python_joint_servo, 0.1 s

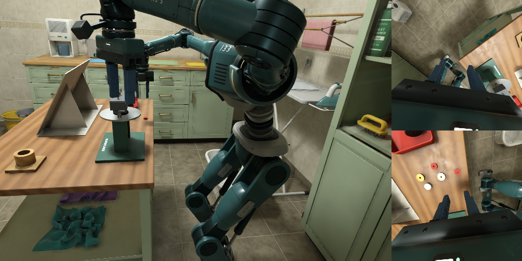R joints 111 67 -116 114 -85 80 -47, 406 -315 136, -1 0 -100, -100 -2 1, 35. L joints 131 61 -111 102 112 -100 78, 422 318 315, 1 0 -100, 62 -79 1, 52. Torso joints 379. Base. Camera 353 859 469, -17 -90 -40, -99 16 6
right.servo_j([1.931, 1.172, -2.033, 1.981, -1.486, 1.404, -0.823])
right.gripper.move(0.035)
left.servo_j([2.288, 1.059, -1.943, 1.777, 1.947, -1.751, 1.354])
left.gripper.move(0.052)
torso.move(0.379)
base.move(0.000, 0.000, 0.000)

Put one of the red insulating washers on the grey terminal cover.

right.servo_j([1.865, 1.227, -2.094, 1.964, -1.567, 1.315, -0.882])
left.servo_j([2.284, 1.062, -1.945, 1.782, 1.942, -1.746, 1.354])
torso.move(0.382)
